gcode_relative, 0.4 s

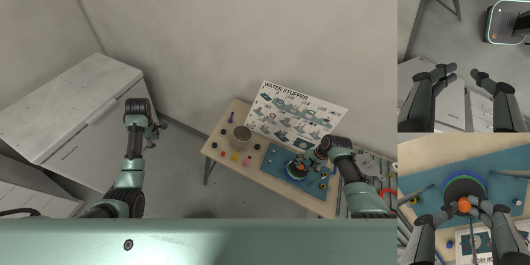R 411 -518 883, 0 0 -100, 64 77 0, 15, tips 0 -17 144, 12 14 146, -12 15 145. L 496 212 992, 0 0 -100, -100 1 0, 24, tips 0 21 145, 12 -20 146, -12 -20 147. Base. Head 0 57. Camera 119 2 1655, 54 0 -84, 0 -100 0

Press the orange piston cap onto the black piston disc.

T1 G91 G1 X0.6 Y-0.5 Z-4.7 A0.0 B0.0 C0.0 S0.2
T2 G91 G1 X0.1 Y0.3 Z-0.1 A0.0 B0.0 C0.0 S24.3
